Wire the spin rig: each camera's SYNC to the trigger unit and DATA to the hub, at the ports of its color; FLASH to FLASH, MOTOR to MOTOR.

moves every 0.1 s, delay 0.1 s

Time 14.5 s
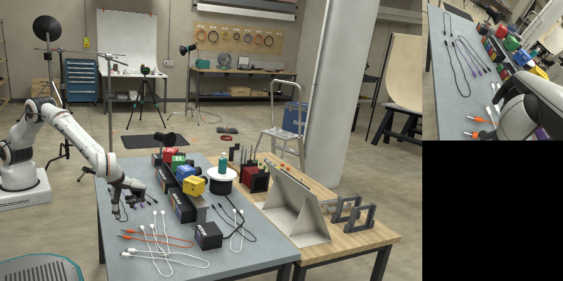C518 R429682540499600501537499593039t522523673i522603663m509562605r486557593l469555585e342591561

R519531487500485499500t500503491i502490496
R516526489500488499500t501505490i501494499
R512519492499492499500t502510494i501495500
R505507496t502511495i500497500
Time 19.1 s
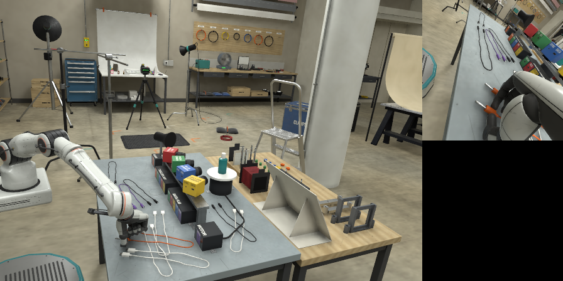C518 R431708532501600501512499599000t525550654i526582656m509561598r486557588l470556579e351613554

Rm500500496r500501496l500501497
R499496500t500505498i500495498m500501496r500501496l500501497
R499489500t501506498i501494498m500501496r500501496l500501497
R500478501500501500500m500501497r499501497l500501497
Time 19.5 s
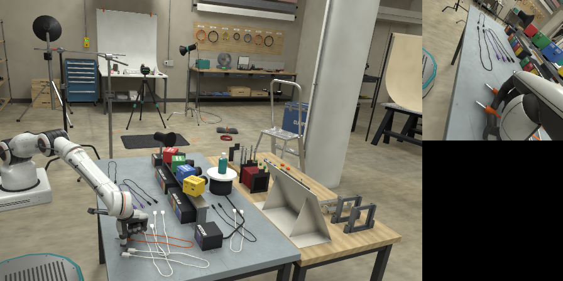C518 R431707531501600500512499599000t524550654i526581656m509562593r486558583l470558575e351612554

R500470502501503500500t501507498i501494498m500501497r499501497
R502461504504506500500t501507497m500501497r499502498l500501498
R504454505507511499500i501493497m500502498r500502498l500501499
R505448506509514498500
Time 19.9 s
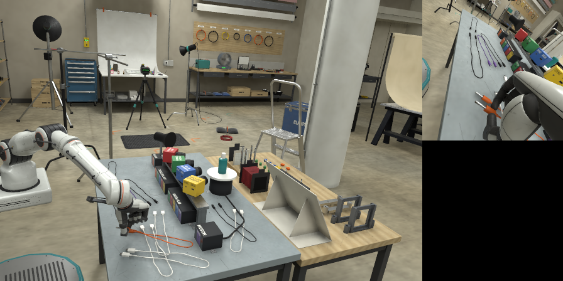C518 R433690533502600506521494597000t525551654i526581656m509563589r486560580l469559572e348605555

R505446507510515498500
R505447507510515497500
R505447508510515496500
R504446507510515496500
